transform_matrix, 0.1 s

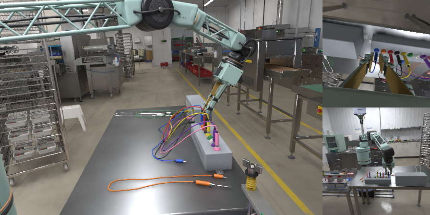R 527 -809 143, -1 50 -86, -100 0 1, 23. Base. Camera -520 -578 473, 96 -1 -27, -3 -100 -6
matrix: 0.001 -1.000 -0.008 0.527 -0.864 -0.005 0.504 -0.809 -0.504 0.006 -0.864 0.143; gripper: 0.023
base: 0.000 0.000 0.000

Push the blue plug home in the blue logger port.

matrix: -0.012 -1.000 -0.003 0.519 -0.873 0.009 0.488 -0.806 -0.488 0.009 -0.873 0.184
